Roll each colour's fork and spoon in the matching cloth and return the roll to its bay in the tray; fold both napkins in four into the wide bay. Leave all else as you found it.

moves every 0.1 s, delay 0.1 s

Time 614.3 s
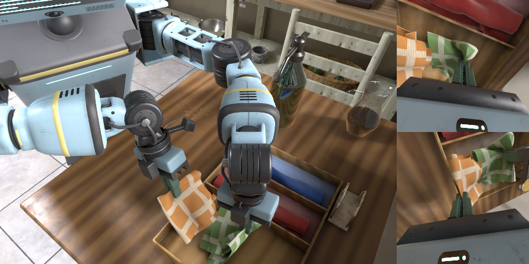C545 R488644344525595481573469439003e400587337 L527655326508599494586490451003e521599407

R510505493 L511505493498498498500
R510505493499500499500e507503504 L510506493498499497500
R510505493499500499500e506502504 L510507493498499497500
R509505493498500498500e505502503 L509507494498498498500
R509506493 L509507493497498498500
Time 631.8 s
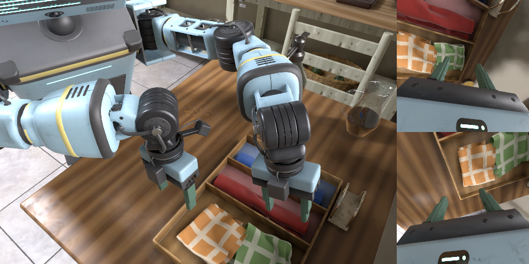C545 R489636338510599493575488435081e406586343 L545634326520597484582475449067e523589411

R488485505501502501500 L496484507501502502500
R488486505501501501510 L496484507501502502518
R490488504501501501500 L497487506
R492490502501501501503 L498490505501501501504
R495494502 L499493503
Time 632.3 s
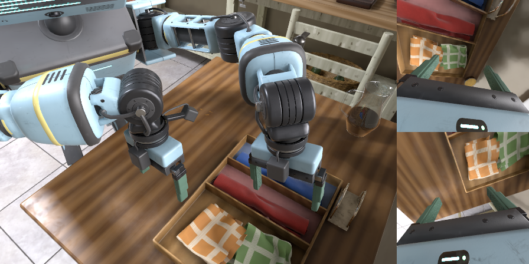C545 R482628341508600494573490433107e401582340 L543626330516598485581478445106e524585414

R497497501 L499496501
R499499501
L500500500
R500500500
hold
B499500500
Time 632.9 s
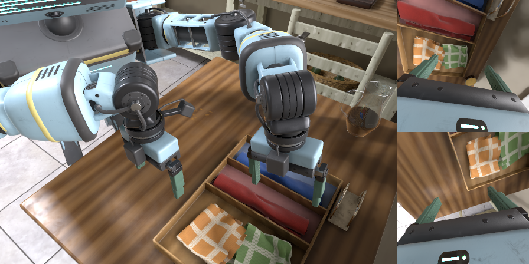C545 R481626341507600494573491433110e400581340 L542624331515598486581479445110e524584414

L500500500 B493500500
B481500500
B468500500
R498497504500500500500 B456500500
R499498503 B448500500
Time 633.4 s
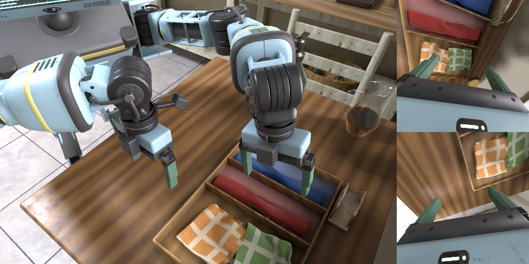C545 R476626350507600495573491433110e396581347 L538624339515598486581480445110e520584421

B442500499
B439500499
B439500499
B443500500
B450500500
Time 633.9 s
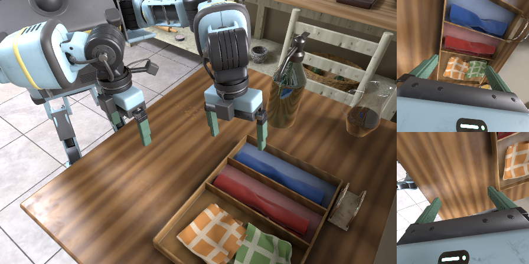C545 R459626379507600495573491432110e380581374 L521623368515598486581479445110e504584448

B460500500
B471500500
B483500500
hold
hold
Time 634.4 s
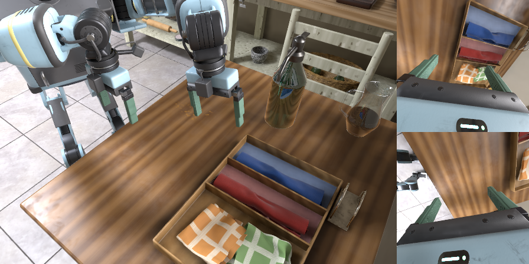C545 R450626394507600494573491432110e370581392 L512623383516598486581479445110e495584466

B500500500
hold
hold
hold
hold
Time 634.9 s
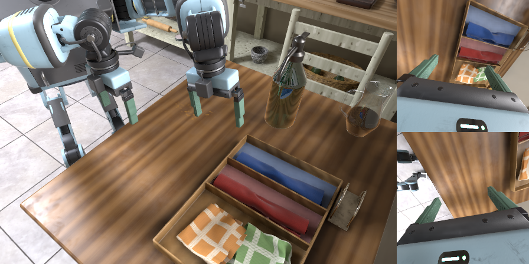C545 R451626394507600495573491432110e370581392 L512623383515598486581479445110e494584466

hold
hold
hold
hold
hold
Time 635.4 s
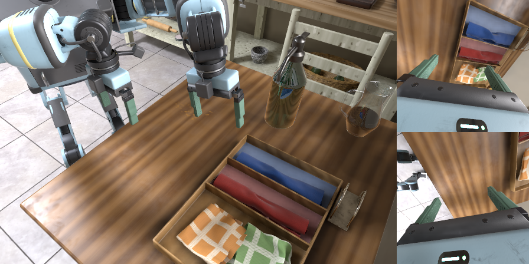C545 R451626393507600495573491432110e370581392 L512624383515598486581479445110e494584466

hold
hold
hold
hold
hold
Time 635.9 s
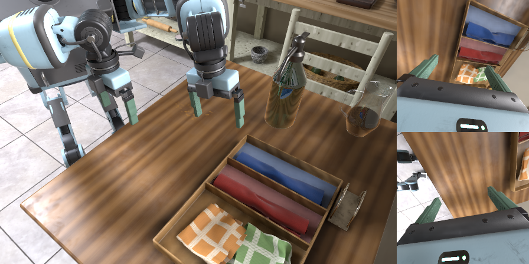C545 R451626393507600495573491432110e370581392 L512624383515598486581479445110e494584466

done
